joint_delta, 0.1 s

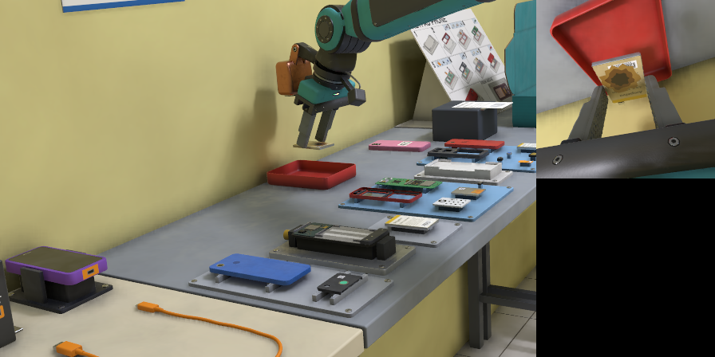R joints 32 20 84 6 51 -13, 823 -451 85, 39 -15 -91, 37 93 0, 43. Base. Camera 320 903 367, 39 -89 -24, -92 -39 -9

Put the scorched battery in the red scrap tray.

R505510487501500495490 B500500500
